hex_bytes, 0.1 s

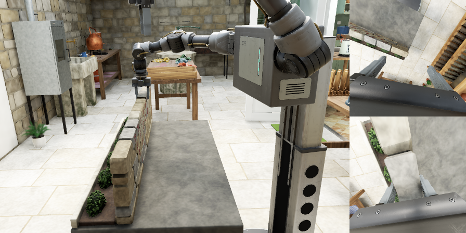R -211 450 1729, 0 100 2, 100 0 0, 56. L -90 31 922, 0 100 0, 18 0 -98, 110. Base. Camera 702, -1 32 95, 100 3 0

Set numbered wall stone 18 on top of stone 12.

7FF804821800800800998800800800800800800000800800800
